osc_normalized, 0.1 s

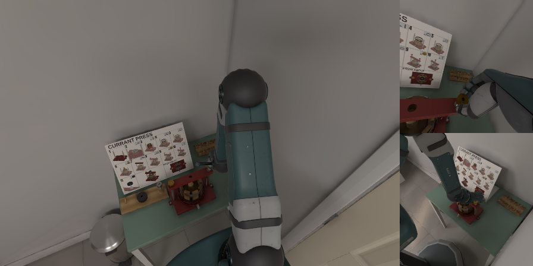R 489 -103 227, 12 18 -98, 84 -54 0, 22, tips 14 28 124, 24 64 126, 6 64 125. Base. Camera 14 142 1014, 64 -26 -72, -38 -93 0

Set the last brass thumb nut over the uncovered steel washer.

[0.000, 0.000, 0.000, -0.004, 0.001, -0.005, 0.87, 0.000, 0.000, 0.000, 0.000, 0.000, 0.000, 0.000, 0.000, 0.000, 0.000, 0.000, 0.000]
